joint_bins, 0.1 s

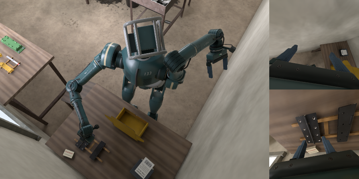R joints 67 35 -78 81 53 -86 62, 568 -242 873, 23 -23 -95, 29 94 -16, 52. L joints 156 -8 31 126 44 92 -97, 5 437 1291, 48 43 -76, 78 -60 16, 110. Torso joints 426. Base. Camera 678 202 2227, -40 -17 -90, -34 94 -2

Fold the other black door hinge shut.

128 128 128 128 128 128 128 121 128 128 128 128 128 128 128 255 128 128 128 128
